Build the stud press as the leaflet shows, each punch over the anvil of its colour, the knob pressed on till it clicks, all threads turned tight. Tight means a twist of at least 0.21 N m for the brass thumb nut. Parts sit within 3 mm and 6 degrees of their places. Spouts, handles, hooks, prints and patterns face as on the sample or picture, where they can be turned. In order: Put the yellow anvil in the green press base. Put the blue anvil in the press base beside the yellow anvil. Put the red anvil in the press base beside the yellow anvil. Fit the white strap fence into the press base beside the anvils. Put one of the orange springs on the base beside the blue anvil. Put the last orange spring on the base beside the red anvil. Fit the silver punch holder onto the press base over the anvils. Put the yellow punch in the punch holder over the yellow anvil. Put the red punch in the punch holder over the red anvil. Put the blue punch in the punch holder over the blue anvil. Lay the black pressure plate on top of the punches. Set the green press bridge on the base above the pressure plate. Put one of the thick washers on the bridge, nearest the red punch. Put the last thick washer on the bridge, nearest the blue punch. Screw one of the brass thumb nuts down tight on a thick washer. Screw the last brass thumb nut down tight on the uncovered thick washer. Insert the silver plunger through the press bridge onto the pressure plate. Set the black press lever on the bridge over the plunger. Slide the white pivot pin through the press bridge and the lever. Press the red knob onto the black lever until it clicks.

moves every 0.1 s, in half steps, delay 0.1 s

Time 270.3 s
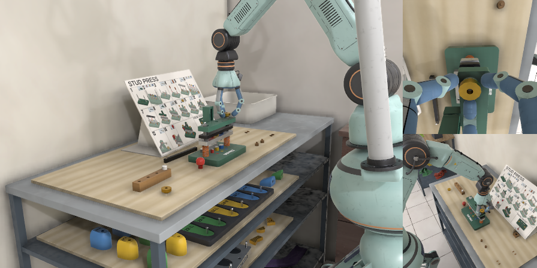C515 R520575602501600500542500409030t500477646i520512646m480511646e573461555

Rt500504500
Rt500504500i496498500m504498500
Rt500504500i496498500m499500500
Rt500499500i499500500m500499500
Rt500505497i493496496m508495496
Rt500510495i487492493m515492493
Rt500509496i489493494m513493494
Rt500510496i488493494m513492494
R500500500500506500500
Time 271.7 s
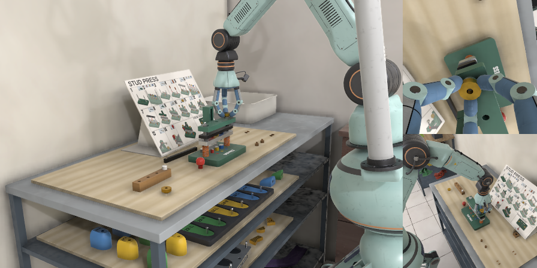C515 R520576602500600500485500401022t500481646i517509646m484511646e573461555

R502500501500582500500m511491494
R500500500500550500500t500511495i485494493m512490493
R500500500500518500500t500512495i483493492m513488492
Rt500514494i481493490m515487491
Rt500514493i480492489m516486490
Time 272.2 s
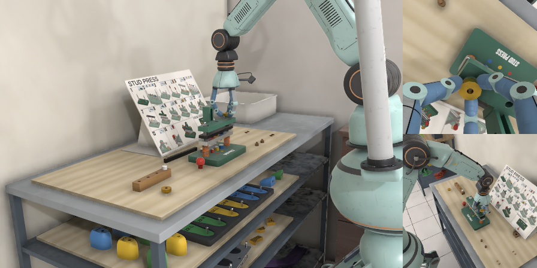C515 R520576602500600500448500414022t500482646i517508646m485511646e573461555

R503500499500504500500
R503498499500530500500
R501498498500558500500
R501500498500570500500
R501500498500568500500
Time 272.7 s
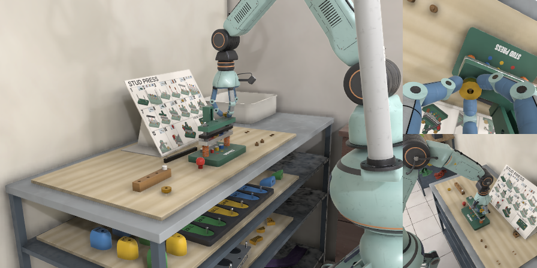C515 R520576602500600500427501432021t500482646i517508646m484509646e573461555

R501498498500544500500i479494489m515488490
R501498498498516499500
hold
R501500498500502500500
hold
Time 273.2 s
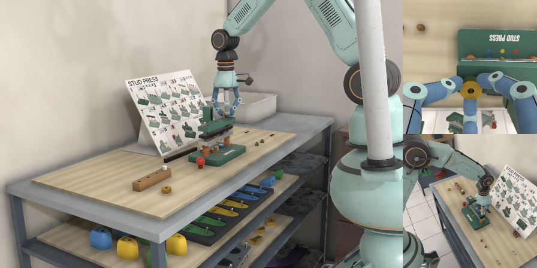C515 R520576602501600500412501453021t500482646i518507646m485509645e573461555

Ri477496489m514488491
R500498496500506500500
R500498496500532500500
R501500498500560500500
R499498497500572500500
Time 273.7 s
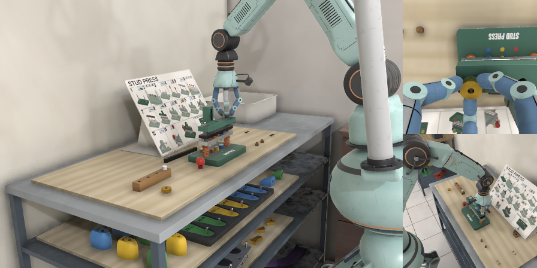C515 R520576602501600500403501474021t500482646i518507646m485509645e573461555

R499498497500570500500
R498500499500544500500i477498489m514486490
Rt501513494i477500490m514483490
Rt501513494i476502490
Rt501513494i476503490m513481490
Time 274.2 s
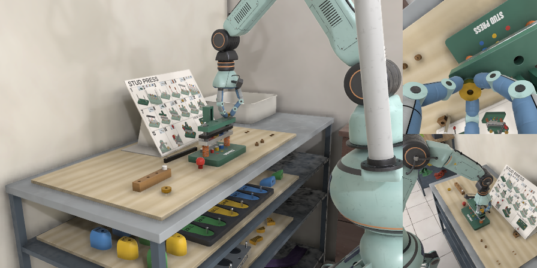C515 R520576602501600500400501507020t500482645i517504645m485512646e573461555

R499498502500508500500
R499498502500546500500t501513494i476504489m512480489
R499500502500578500500
R499500502499558502500
R499500502499522502500t501513494i475505490m512477489
